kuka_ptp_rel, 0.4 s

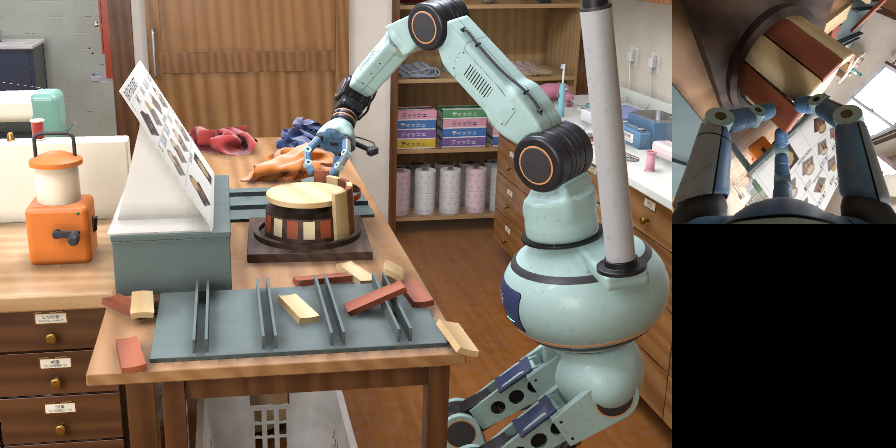R joints 50 36 87 52 88 -139, 415 -245 130, 31 74 -60, 24 55 80, 31, tips 0 -19 143, 23 8 145, -25 10 146. Torso joints 180. Base. Camera 464 1737 633, -4 -95 -30, -100 4 0

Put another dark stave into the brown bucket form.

PTP_REL {A1 -0.04, A2 0.49, A3 0.12, A4 0.18, A5 -0.51, A6 -0.32}
GRIP(16.2)
